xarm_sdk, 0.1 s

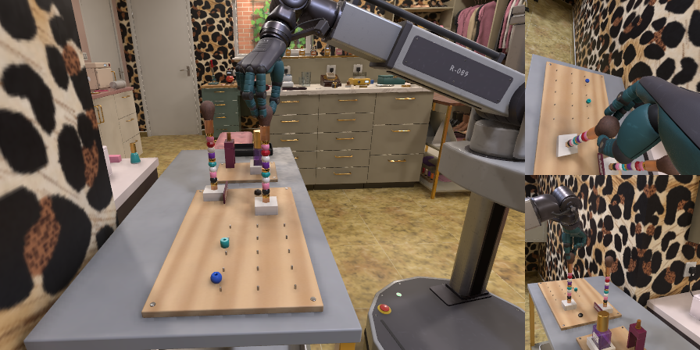R 669 -2 225, 0 -1 -100, 74 68 0, 31, tips 15 24 122, 23 68 123, 7 71 122, -9 32 78, -18 32 70. Base. Camera 808 599 316, -20 -91 -35, -98 22 -2
arm.set_servo_cartesian([668.7, -1.9, 225.3, -179.8, 0.5, 132.6])
arm.set_gripper_position(279)
arm.move_thumb(14.7, 24.1, 121.9)
arm.move_index(23.5, 68.5, 123.2)
arm.move_middle(6.6, 70.7, 122.5)
arm.move_ring(-8.7, 31.8, 78.1)
arm.move_little(-18.3, 32.3, 70.2)
base.move(0.0, 0.0, 0.0)

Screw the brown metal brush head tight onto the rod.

arm.set_servo_cartesian([669.0, -2.0, 225.3, -180.0, 0.2, 127.2])
arm.set_gripper_position(131)
arm.move_thumb(14.7, 27.2, 121.8)
arm.move_index(23.5, 65.8, 122.7)
arm.move_middle(6.6, 68.1, 122.5)
arm.move_ring(-9.1, 30.9, 76.5)
arm.move_little(-17.8, 32.2, 70.2)
